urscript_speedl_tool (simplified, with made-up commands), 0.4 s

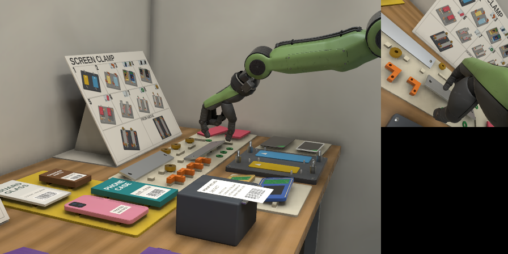R 80 267 1208, 6 99 16, -90 -2 44, 27, tips 15 18 125, 15 75 125, 6 43 74, -10 40 66. Base. Camera 345, 1 20 98, 100 -4 0

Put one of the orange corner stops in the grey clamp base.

speedl(in_tool([0.054, 0.018, 0.024, 0.01, 0.02, -0.06]), a=5)
rq_move(184)
set_thumb([0.000, 0.000, 0.000])
set_index([0.000, 0.000, 0.000])
set_middle([0.000, 0.000, 0.000])
set_ring([0.000, 0.000, 0.000])
set_base([0.000, 0.000, 0.000])
